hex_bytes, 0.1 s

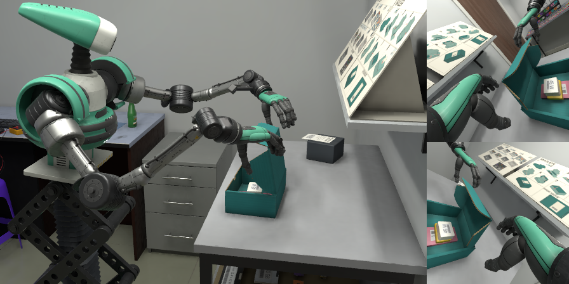R 128 440 1216, 35 91 21, 76 -41 50, 78, tips 15 1 124, 21 93 125, 4 93 125, -13 93 122, -27 93 108. L 212 437 1527, 23 90 -37, -37 43 82, 78, tips 15 -1 124, 21 -93 125, 4 -93 125, -13 -93 122, -27 -93 108. Base. Camera 636, 0 30 95, 100 1 0

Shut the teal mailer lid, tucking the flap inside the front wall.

84A88787A7F380580E30F80080080080080080080080080080080080080080080083A79787D7FB8167E52FD800800800800800800800800800800800800800800800800800800
